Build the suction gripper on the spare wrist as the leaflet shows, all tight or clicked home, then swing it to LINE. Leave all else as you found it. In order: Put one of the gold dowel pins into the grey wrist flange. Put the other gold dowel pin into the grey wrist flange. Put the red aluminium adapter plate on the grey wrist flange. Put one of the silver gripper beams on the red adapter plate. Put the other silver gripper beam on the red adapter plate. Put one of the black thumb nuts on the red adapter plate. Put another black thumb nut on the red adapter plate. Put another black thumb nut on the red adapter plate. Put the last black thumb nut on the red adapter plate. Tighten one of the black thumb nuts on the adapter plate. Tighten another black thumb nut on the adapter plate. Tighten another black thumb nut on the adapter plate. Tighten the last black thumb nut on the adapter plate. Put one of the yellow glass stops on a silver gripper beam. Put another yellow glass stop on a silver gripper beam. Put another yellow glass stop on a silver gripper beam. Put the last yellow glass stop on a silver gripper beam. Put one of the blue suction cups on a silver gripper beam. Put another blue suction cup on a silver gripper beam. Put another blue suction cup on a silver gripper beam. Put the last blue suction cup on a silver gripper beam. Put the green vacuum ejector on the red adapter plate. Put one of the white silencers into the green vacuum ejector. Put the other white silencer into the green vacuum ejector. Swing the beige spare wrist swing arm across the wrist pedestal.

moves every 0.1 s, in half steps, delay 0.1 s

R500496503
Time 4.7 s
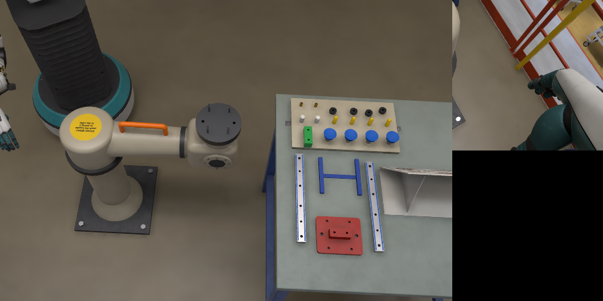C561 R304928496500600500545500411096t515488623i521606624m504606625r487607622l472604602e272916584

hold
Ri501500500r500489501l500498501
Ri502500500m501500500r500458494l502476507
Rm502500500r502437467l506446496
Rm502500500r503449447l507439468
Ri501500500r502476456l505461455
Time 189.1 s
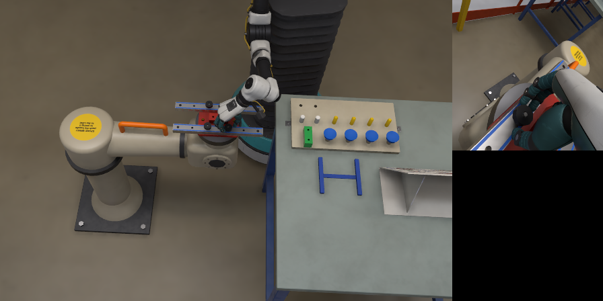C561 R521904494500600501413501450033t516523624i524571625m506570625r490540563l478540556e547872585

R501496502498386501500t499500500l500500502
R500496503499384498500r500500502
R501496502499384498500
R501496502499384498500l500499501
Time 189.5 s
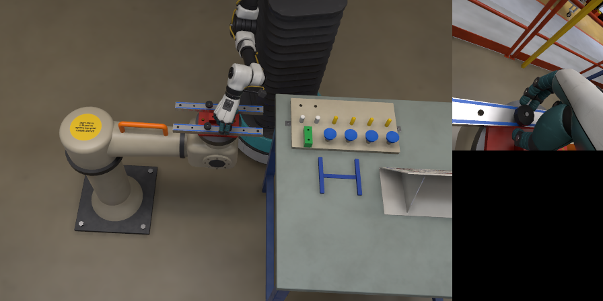C561 R520904495499600500474500403033t515523624i524571625m506571625r490540565l478540558e529874596

R501496502499388498500
R500496500500390497500
R502494499500394497500l501499501
R502494499500396497500
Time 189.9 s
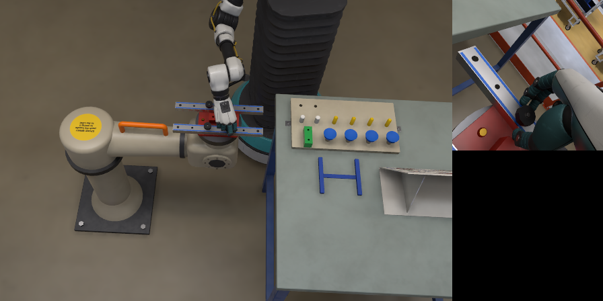C561 R520904495499600500548501412033t515523624i524571625m506571625r490540565l478539559e513865593

R502494499500396497500
R500494500502394499500
R500494500502394499500
R502494499502400499500
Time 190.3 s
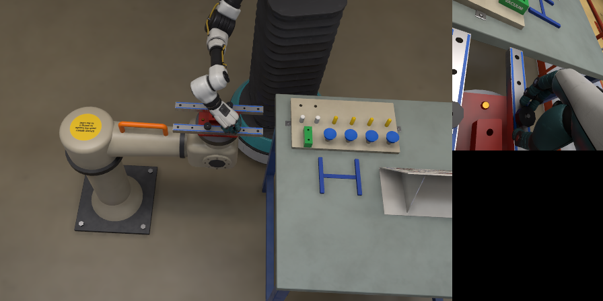C561 R520904494499600500594501465033t515523624i524571625m506571625r490540566l479539560e514857577

R503494500502410499500
R504494502502420499500t500504500i500496500m500495500r500500501
R504494505502440499500t500505500
R504492505500462500500i500496500
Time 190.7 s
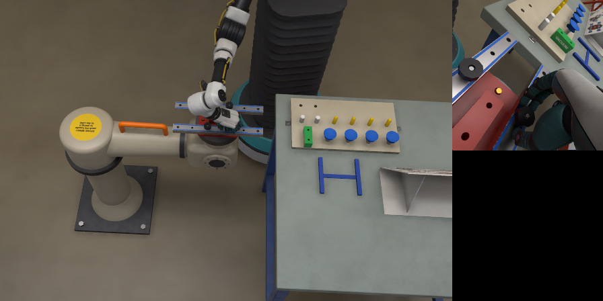C561 R520904494500600499598500519027t515525624i524568625m506567625r490540566l479539560e524845559

R502494506501488502500t500506499m500497499r500500499
R501494504501508502500t501515496i499494498m500494497r500500497l500500498
R501496504501534502500t502520494i499492498m500491496l501500497
R501496504500558500500t501516495i499494498m500492497r500500497
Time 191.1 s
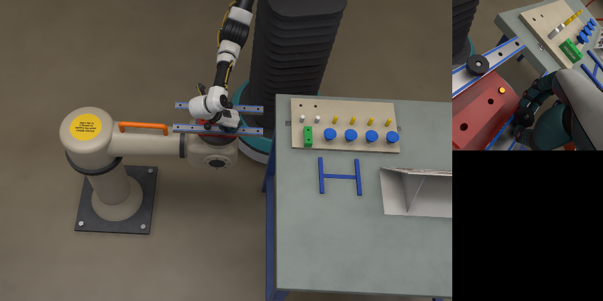C561 R520904494500600500599500517022t515528624i524565625m506566625r491540564l479539558e523846560

R502494506500574500500t501513497i499495499r500500497l501501497
R502494506500586500500t501510498i499496499m499493498
R503496503499598498500r500500497l500500498
R503496503499606498500m500494498r499500497l500500498
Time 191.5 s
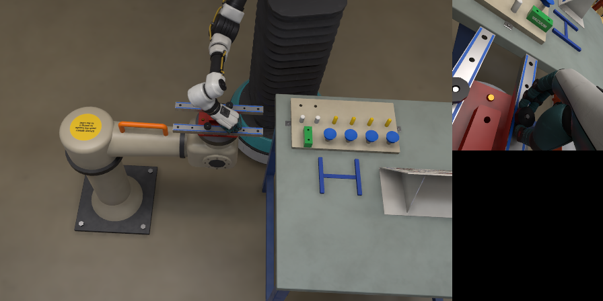C561 R520904494499600500592501461023t514528624i523565625m506567625r491540561l479539555e513857578

R503496503497608500500t503508498i500498500m500495499l500500498
R503496503498608501500t502506499r500501497l500501498
R503496503500606500500t503505499m500495499r500501498l500501498
R503496503499608498500t502503499i500498499m500496498
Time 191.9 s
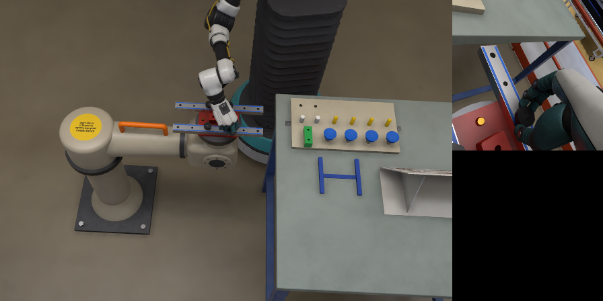C561 R520904494500600501542501409023t515529624i524566625m506568626r490540558l479540552e513866594

R503498503498610501500t502502500i500499500m500496499r499502500l500501500
R503498503498612501500t501501500i499500500r500501502l500500502
R503496503500614503500t500503499i499498499m500494498
R501498502501616502500i499497499m500495498r500500501
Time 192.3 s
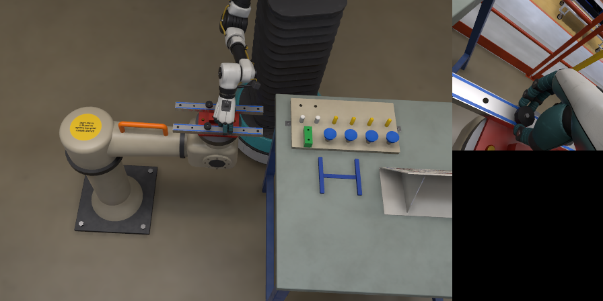C561 R521904494501600499468500405024t516529624i524568625m506569626r490542559l478541553e531874596

R501498502501618502500m500494497
R501498502501618502500t500504499i500496499m499492497l500500499
R503496503503618503500t500508498i499494499m499491497r500501498
R503496503503616503500t500511497i499493498m499491497l500501498
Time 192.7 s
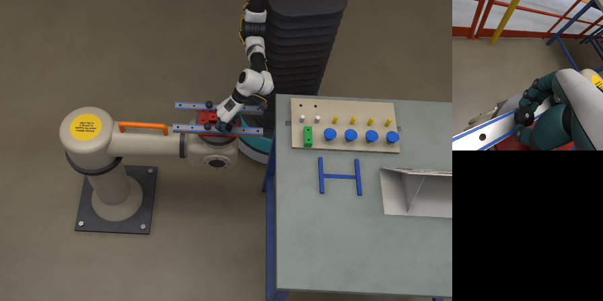C561 R521904494501600499410501457023t516529624i524566625m506567625r490542559l478540553e548872584

R501496504503618503500r500501498
R502496506501618502500
R502496506503614500500i499495499r500501499
R502496506503604500500t499510497i499496499l500500499
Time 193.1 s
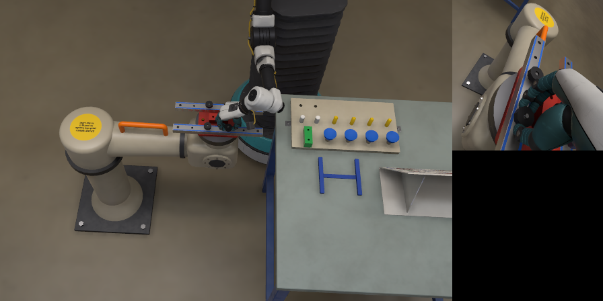C561 R520904493500600498406501534022t516529624i524566625m506566625r490543557l478541552e553860566

R502494506503566500500t499510498m500493498
hold
hold
Rt498509498
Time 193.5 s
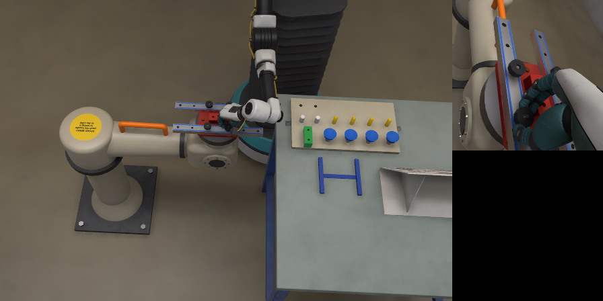C561 R520904493500600499420500560023t516528624i523566625m506566625r490543556l478541551e553852559

Rt498507498i500497499m500495498
R504496505503496500500t499504499i500499500m500498499
R504496505501492502500t501500500i500501500m500501500
R504496505500466500500t500498500i500503500m500503500
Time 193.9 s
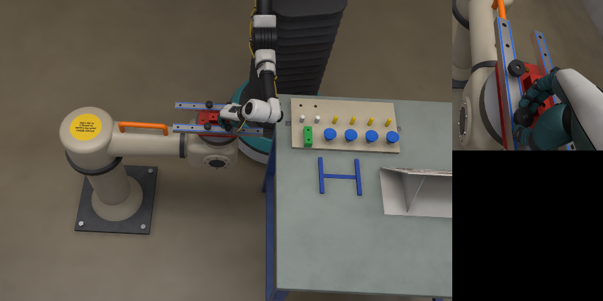C561 R520904494500600500419500558024t517527624i524566625m506567625r490543556l478541551e553852559

R504498505500426500500t500496500i500504500m500504500
R502498506500396500500
R501496504501386502500
R501496504500384500500
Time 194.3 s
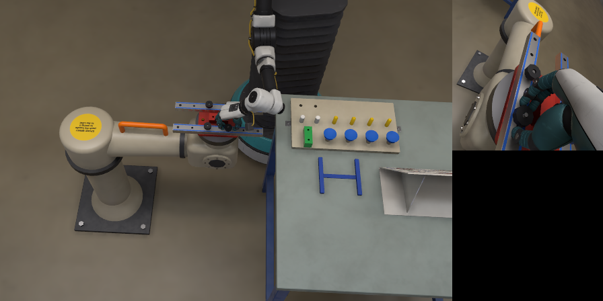C561 R521904494500600500400500502032t517524624i524570625m506571625r490543556l478541551e552866574

R501496502498384501500t499499500r500500503l500499501
R500496503498386501500r500498506l501498505
R501496502498386501500r500498505
R501496502500386500500r500500503l501499504
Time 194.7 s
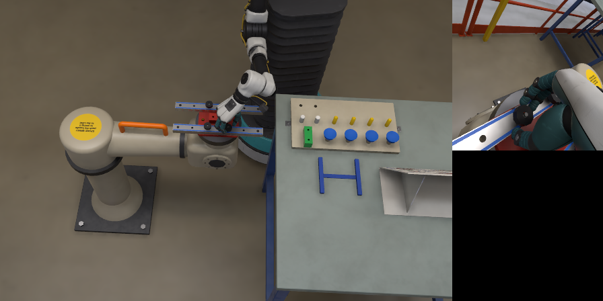C561 R520904494500600500429500430033t516523624i524570625m506571625r490542561l478539555e543874590

R501498502500386500500t499500500r500500502
R501498502500384500500r500500502l500500502
R501496502499384498500i500501500
R501496502500388497500r500500502l500500502
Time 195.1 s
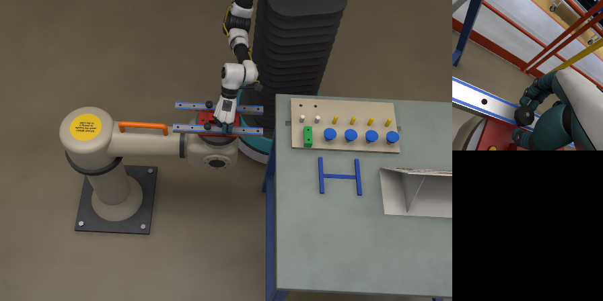C561 R520904494498600500499500400033t515523624i524571625m506571625r490542564l478539557e523872597

R500496500500392497500r500499501
R500496500500394497500r500499501l500500502
R500496500500396497500r500499501
R500494500502396499500
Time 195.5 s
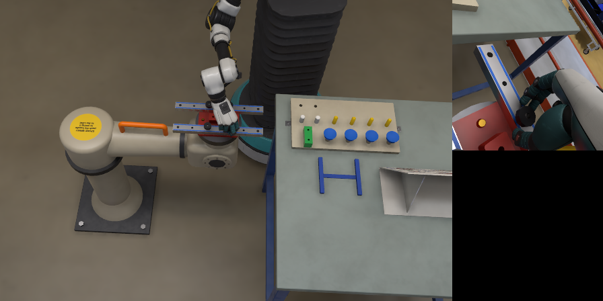C561 R520904494499600499567500426033t515523624i524571625m506571625r490541565l478539559e511863590

R502494499502394499500
R502494499502394499500
R503494500503404497500
R503494500502412499500
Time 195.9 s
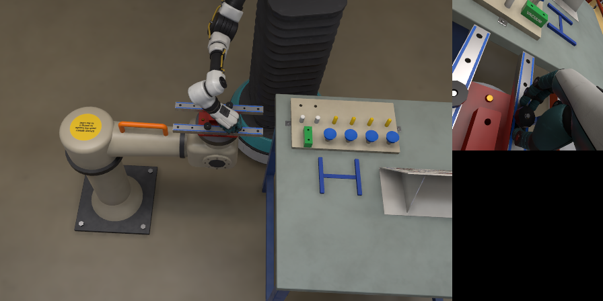C561 R520904494499600499599501486033t515523624i524571625m506571625r490540566l478539560e517853570

R503494503502426499500t500505500i500493500m500495500
R504494505503446500500i500490500
R504494505501470502500i500496500m500495500
R502494506501494502500t500499500i500501500m500495500
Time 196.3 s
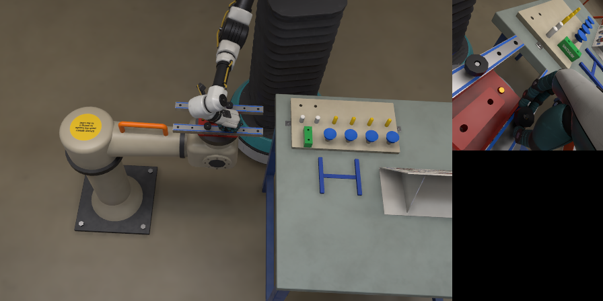C561 R520904494500600500597500525025t515526625i524566626m506566626r490540566l478539560e525843557

R501494504500516500500t500509498i499496499m500496499l501500499
R500496506500542500500t502522493i498489497m500491496r500500497l501500497
R501496504500564500500t503529490i498486496m499488494
R501496504500578500500t504530488i498485495m499486493
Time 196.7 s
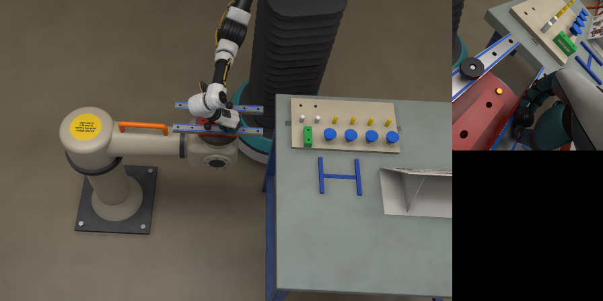C561 R520904494500600500600500501022t514528624i524565625m506565625r490540563l479539557e520850565

R502496506500592500500t505532487i498483494m499484492r500500497l501500498
R502494506500602500500l501501498
R504494505499606498500t505530488m500485493r500500497l501500498
R504496505499606498500t505528489i497485495r500500497l500500498
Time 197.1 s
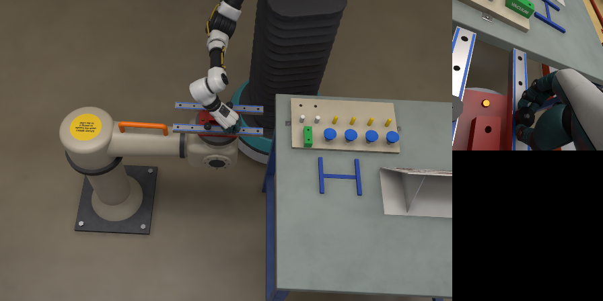C561 R520904494499600501580501440020t514529624i525564625m506565625r491540560l480540555e511860585

R504494505497606500500t505526490i497486495m500486494l500500498
R504494505498604501500t505525491i497487496m500487494r499501497l500500498
R504496505498608501500t505524491l500501498
R503496503500610500500
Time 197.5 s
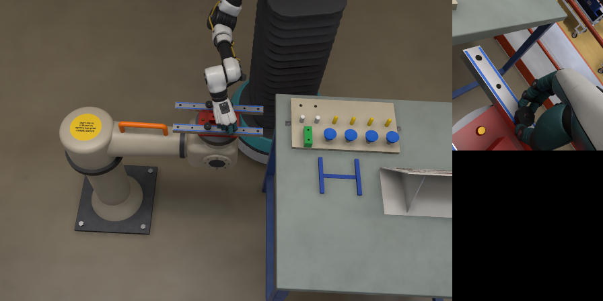C561 R520904494500600500520500402021t514530624i525565625m506566625r490541557l479540552e517869596

R503496503500614500500
R503494503501616502500t505523492r500502499l500501499
R504494505500616503500
R504496505500614503500
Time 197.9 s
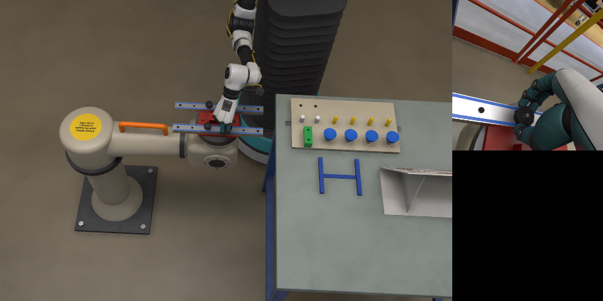C561 R520904494501600500446500416021t516530624i525566625m506566625r490542556l478541551e537875593

R503496503501614502500t503523492i497485495m499487495
R503496503501616502500
R503494503501616502500
R503494503501616502500
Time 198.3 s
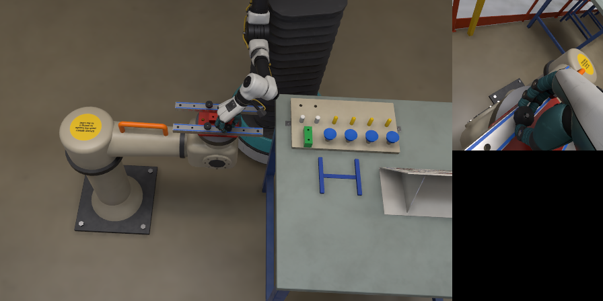C561 R521904494501600499402500478021t513529624i524565625m506566625r490543556l478541551e550870580

R503496503503616500500t507524491
R502496506503614500500
R504494510503592500500t510523492i498490497m499485494
R504494510503560500500
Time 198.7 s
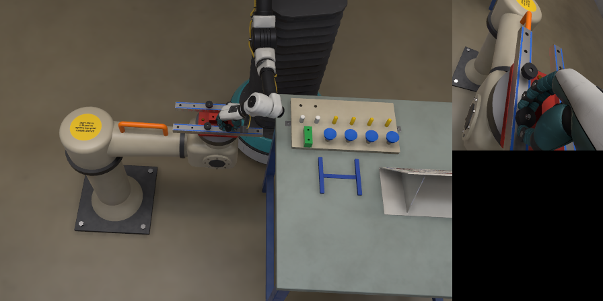C561 R520904493500600498412501548020t510530623i525563625m506567625r490543556l478541551e553856562

R504494510503530500500
Rt513522492i496490496
hold
Rt514522492m499487494
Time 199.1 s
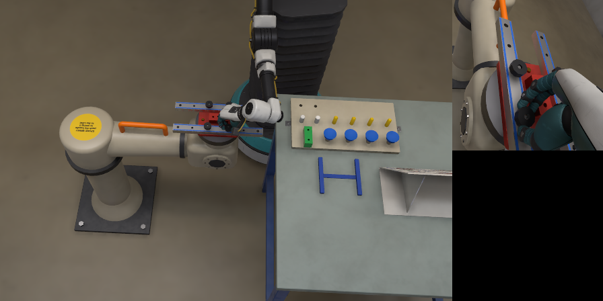C561 R520904493500600499419500559020t510530623i525563625m506566625r490543556l478541551e553853559

hold
Rt510515496i498493498m500492497
R504494507502500499500t502504500i500498500m500498500
Rt499499500i500501500m501502500
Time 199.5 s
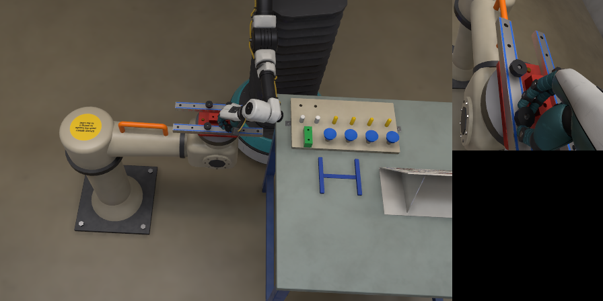C561 R520904493500600499419500558021t511529624i525564625m506566625r490543556l478541551e553853559

R504494507503498500500t499497500i500503500m500504500
R505494506501496502500t500494500i500506500m500507500r500500501l500500501
R503496503500496500500t503493500i499507500m500505500r500500503l500500503
R501490502500496500500t504495500r500499503l500499503
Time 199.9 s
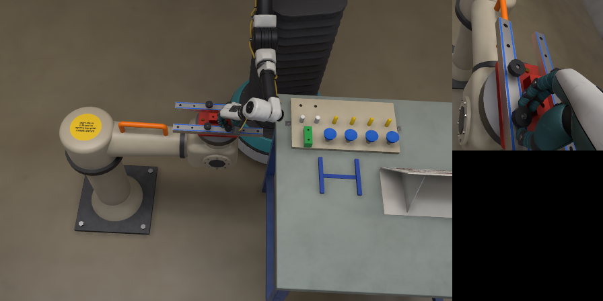C561 R521904494500600500417500556033t511523624i525570625m506572625r490543557l478541552e553853560

R501472502t504498500i499502500r500498506l501498505
R501456504500488500500i499500500r500499504l500499503
R497458508500460500500r500500504l500500503
R493472514500430500500r500500502l500500502
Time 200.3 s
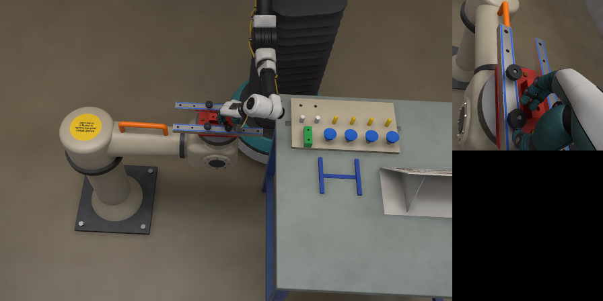C561 R520898494500600500411500546036t515521624i524572625m506572625r490541563l478540557e553856562

R492484518500412500500r500500502
R490490519498408501500r500500502
R489492518500408503500r500500502l501500501
R490494516501406502500r500499501
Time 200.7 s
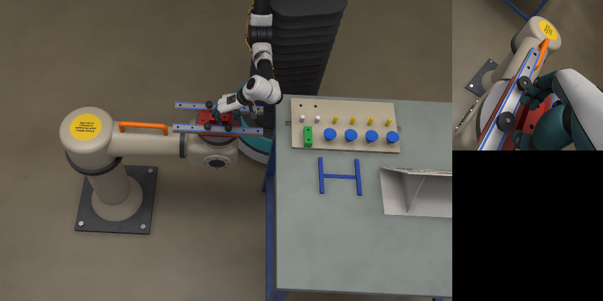C561 R518896497500600500401500487036t515521624i524572625m506572625r490541565l478540558e549869579

R490496516500406500500r500499501
R490496516500406500500l500499501
R492496518500408500500
R492496518500408500500
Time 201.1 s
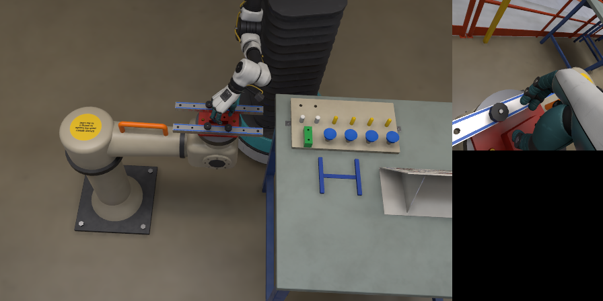C561 R516896500500600500429500430036t515521624i524572625m506572625r490540566l479539559e536874593

R490496519500406500500
R489496518499406498500
R489496518499408498500
R489496518500408497500
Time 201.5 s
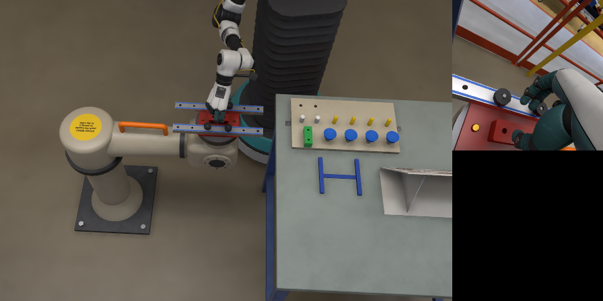C561 R513895504499600500485499401036t515521624i524572625m506572625r490540566l479539560e511869605

R489496521502408499500
R487498519502408499500
R486498520502408499500
R483496520500408497500
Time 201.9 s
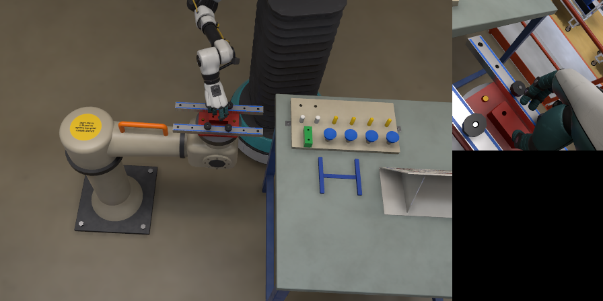C561 R511896508499600500548501412036t515521624i524572625m506572625r490540566l479539560e491853607

R480494523500408497500
R479494524502406499500
R477496528502406499500
R478496533502406499500
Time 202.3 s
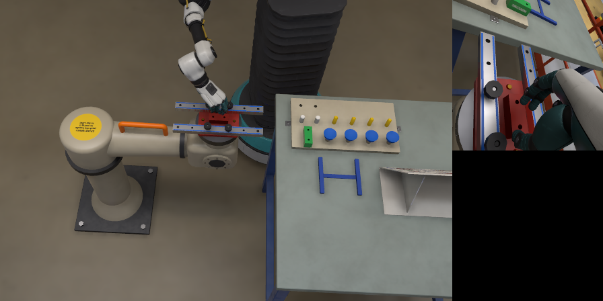C561 R507895512499600499591501458036t515521624i524572625m506572625r490540566l479539560e488846599

R476498534502408499500
R476504534502412499500
R480522528503426500500
R486534523504446502500t500504500i500496500m500495500
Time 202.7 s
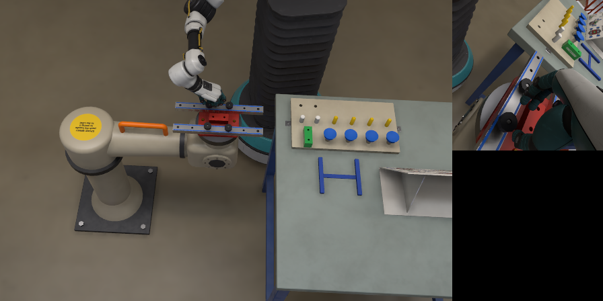C561 R502897518500600498599500516036t515521624i524572625m506572625r490540566l479539560e495849589

R496532514504470502500
R500520506i500496500m500495500
R501508504t500503500i500497500m500497500
Rt500503500
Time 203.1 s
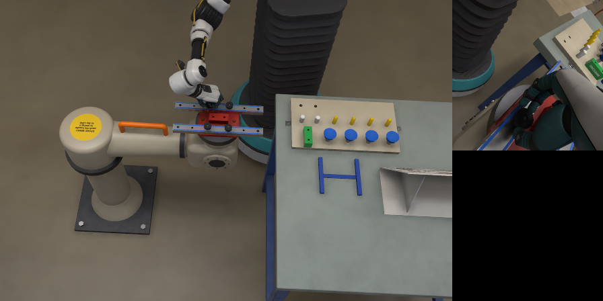C561 R501903520500600499596500529027t515525624i524567625m506567625r490540566l479539560e500851586

Rt500501500i500501500
Rt501509498i499496499m500495498r500500498l500501499
Rt502519495i499491498m500490496r500500497l501500497
R501496502500504500500t502520494i499490497m500489496
R501496502500512500500i499492498m500489496r500500497l501501497
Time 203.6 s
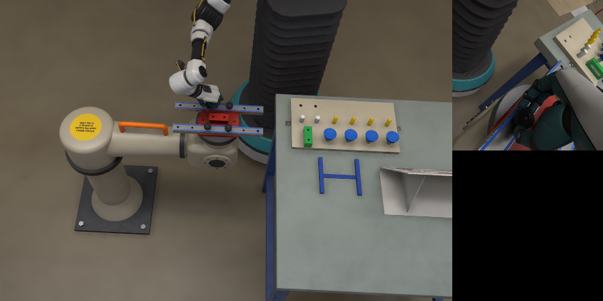C561 R501903520500600500596501528022t515528624i523564625m506566625r490540564l479539558e499851586

R503496503500540500500t502516495i499493498r500500497l501500497
R503496503500574500500t502514496i499495499m499490497r500500497l500500498
R501496504499598498500t501512497m499492498r500500497l500500498
R498496504497606500500t501511498i499496499m499493498r500500497l500500498
